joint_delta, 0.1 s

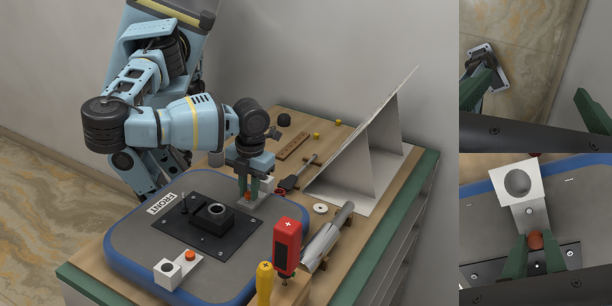R joints 121 105 -104 126 -96 88 -38, 293 -500 944, 0 -1 -100, 86 -51 1, 21. L joints 21 10 -118 22 -4 -17 92, -24 279 340, -4 9 -100, 50 87 6, 110. Torso joints 447. Base. Camera 313 -1421 1648, -6 84 -54, 100 7 0

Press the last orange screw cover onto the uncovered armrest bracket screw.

R499504498498503492494479
